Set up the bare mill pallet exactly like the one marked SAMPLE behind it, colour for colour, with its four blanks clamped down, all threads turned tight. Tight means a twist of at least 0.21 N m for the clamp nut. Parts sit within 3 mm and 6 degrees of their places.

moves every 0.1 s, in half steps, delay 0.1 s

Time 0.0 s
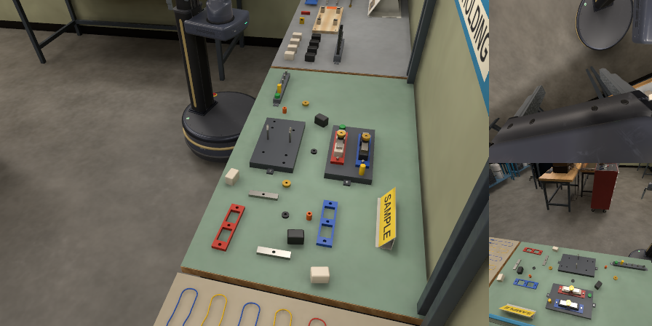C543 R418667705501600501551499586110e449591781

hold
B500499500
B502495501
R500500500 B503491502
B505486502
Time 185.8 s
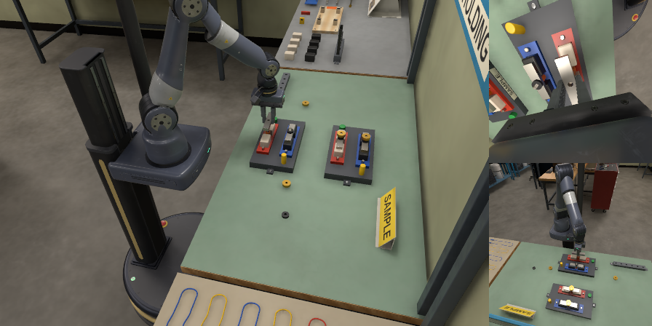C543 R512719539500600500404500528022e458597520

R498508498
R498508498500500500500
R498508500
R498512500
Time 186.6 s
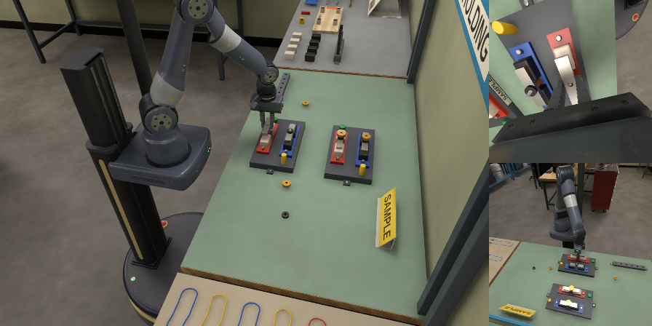C543 R511726539499600501404499528022e462600522

R498518498
hold
R498500500
hold
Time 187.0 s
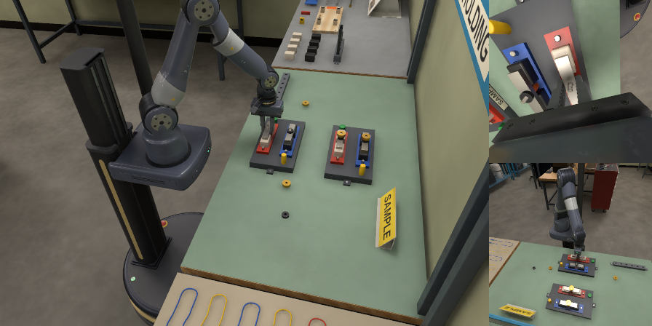C543 R511730539499600501404499528022e465601523

hold
R498500498500500500510
R498500498500500500508
hold
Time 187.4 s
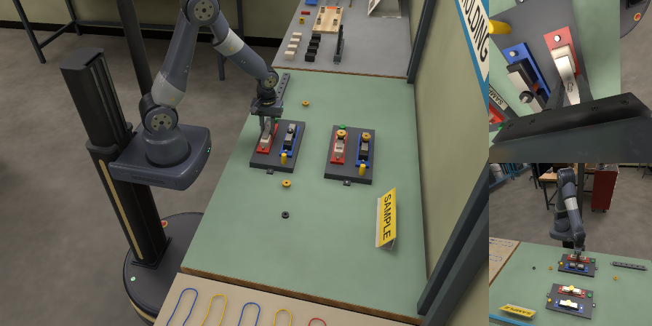C543 R511730539499600501404499528031e465601523

hold
R500496498
R500480498
R498462496
R499450486
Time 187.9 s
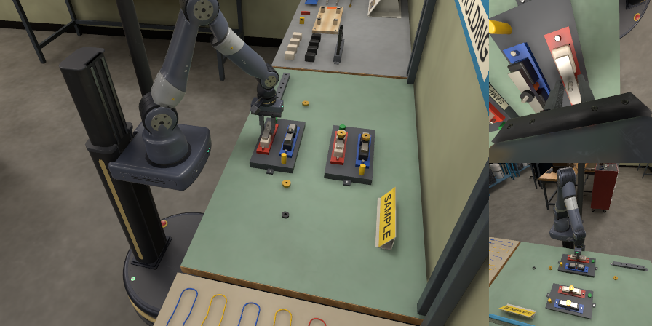C543 R511728539499600501404499528030e464601523

R501446468498500498505
R505454438
R508470412500500500509
R510484398
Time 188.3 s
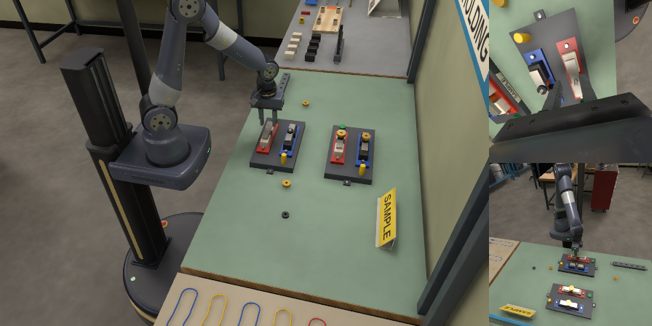C543 R512718532500600500404500528035e456596517

R510494396
R509500394498500500500
R509506394
R509510394
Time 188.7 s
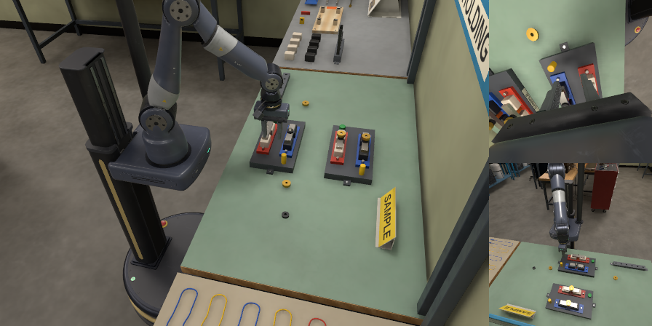C543 R514716510500600501404500528040e455596509

R511512394
R510514398
R508518398
R510522398
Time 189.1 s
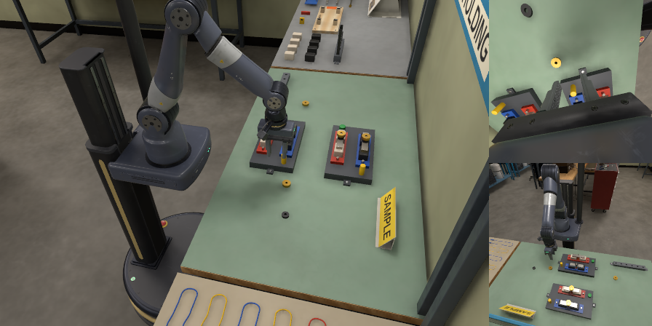C543 R516718488500600501404500528040e459598500

R510526400
R510530402
R508534406498500500500
R508542412
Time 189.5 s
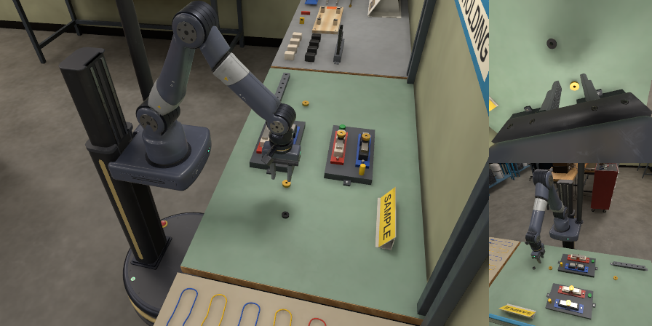C543 R519724466500600501404500528040e466603489

R507546426
R504542452
R501532478
R500518494
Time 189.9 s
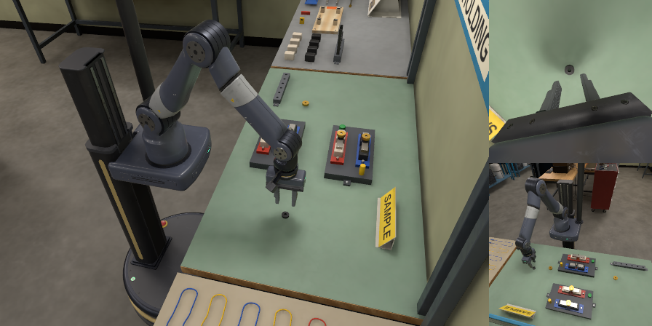C543 R521734450500600501404500528040e473612477

hold
hold
hold
hold
